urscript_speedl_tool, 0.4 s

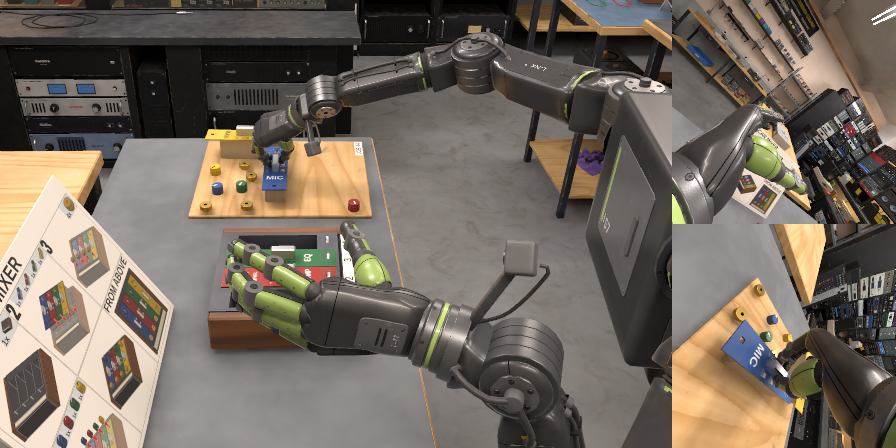R -119 700 1300, 0 88 48, -100 0 -1, 10, tips 15 32 125, 24 57 126, 7 58 125, -10 40 65, -21 39 59. L -29 363 513, -53 -9 84, 83 13 54, 96, tips 15 12 123, 21 -106 124, 4 -106 125, -13 -107 122, -28 -104 102. Base. Camera 782, 1 55 83, 100 -2 0

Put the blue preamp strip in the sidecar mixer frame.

speedl(in_tool([-0.009, -0.001, -0.020, 0.00, 0.00, 0.00]), a=5) # right
rq_move(255) # right
set_thumb([0.001, 0.021, -0.010]) # right
set_index([-0.001, -0.009, -0.006]) # right
set_middle([-0.001, -0.010, -0.005]) # right
set_ring([0.000, 0.000, -0.007]) # right
set_little([0.002, 0.003, -0.006]) # right
speedl(in_tool([0.000, 0.000, 0.000, 0.00, 0.00, 0.00]), a=5) # left
rq_move(0) # left
set_thumb([0.000, 0.000, 0.000]) # left
set_index([0.000, 0.000, 0.000]) # left
set_middle([0.000, 0.000, 0.000]) # left
set_ring([0.000, 0.000, 0.000]) # left
set_little([0.000, 0.000, 0.000]) # left
set_base([0.000, 0.000, 0.000])
